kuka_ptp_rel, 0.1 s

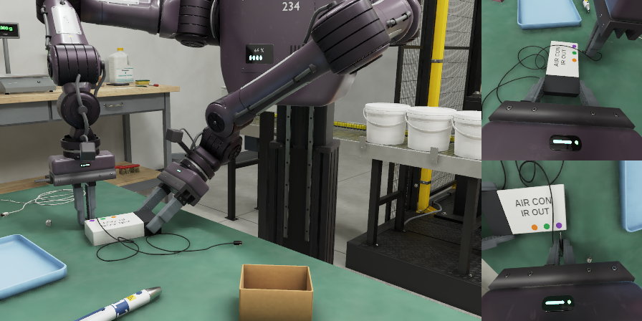R joints 104 55 -126 110 -64 -1 -92, 429 -270 23, 0 0 -100, 82 -58 0, 7. L joints 83 -1 -122 107 -30 -61 140, 387 -160 20, 63 -44 -64, -58 -82 0, 64. Torso joints 720. Base. Camera 1090 345 332, -89 -40 -23, -41 91 1

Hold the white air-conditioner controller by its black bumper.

R: PTP_REL {A1 -0.24, A2 -0.40, A3 0.10, A4 -0.31, A5 0.13, A6 0.03, A7 0.13}
R: GRIP(0.0)
L: GRIP(53.8)
